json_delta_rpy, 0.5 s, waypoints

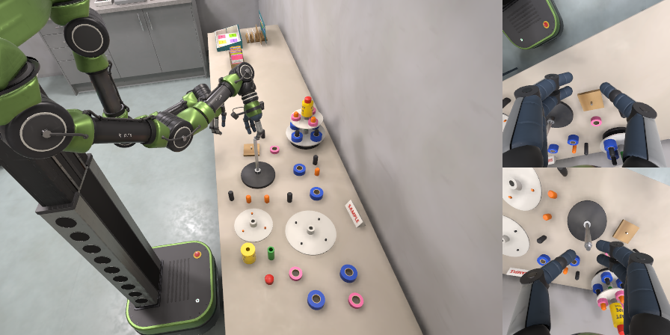R 559 165 262, 0 0 -100, -36 93 0, 30, tips 0 -24 146, 12 23 147, -12 23 146. L 416 380 140, 2 -2 -100, 49 87 0, 40, tips 0 29 145, 12 -28 146, -12 -28 146. Base. Camera 486 -746 1044, 3 68 -73, 99 -13 -7

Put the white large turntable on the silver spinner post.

{"right": {"position": {"x": -33.3, "y": -79.3, "z": 17.4}, "rotation": {"roll": -0.1, "pitch": -0.3, "yaw": 18.7}, "grip": 0.25, "thumb": {"thumb_x": 0.0, "thumb_y": -1.0, "thumb_z": 0.0}, "index": {"index_x": 0.0, "index_y": 1.0, "index_z": 0.0}, "middle": {"middle_x": 0.0, "middle_y": 0.3, "middle_z": 0.1}}, "left": {"position": {"x": 31.2, "y": -127.5, "z": 27.4}, "rotation": {"roll": -4.4, "pitch": -5.6, "yaw": -5.5}, "thumb": {"thumb_x": 0.0, "thumb_y": 0.3, "thumb_z": 0.0}, "index": {"index_x": 0.0, "index_y": -0.4, "index_z": 0.1}, "middle": {"middle_x": 0.0, "middle_y": -0.4, "middle_z": 0.1}}, "base": {"forward": 0.0, "left": 0.1, "turn_left": 0.0}}
